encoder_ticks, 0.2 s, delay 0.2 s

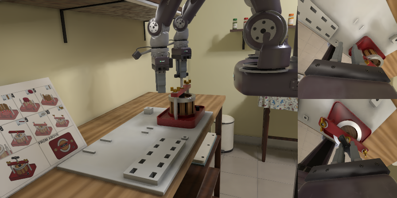R joints -19 10 30 103 0 37 153, 389 -74 1072, -1 0 -100, 72 -69 0, 21. L joints -7 12 33 103 0 33 -141, 404 144 1051, 1 0 -100, 53 -85 1, 30. Torso joints 815. Base. Camera 80 936 1222, 42 -88 -24, -91 -42 -5
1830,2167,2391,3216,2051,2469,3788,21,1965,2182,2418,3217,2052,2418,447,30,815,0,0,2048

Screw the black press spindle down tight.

1831,2167,2390,3215,2051,2472,3793,40,1965,2183,2418,3217,2052,2418,447,30,815,0,0,2048
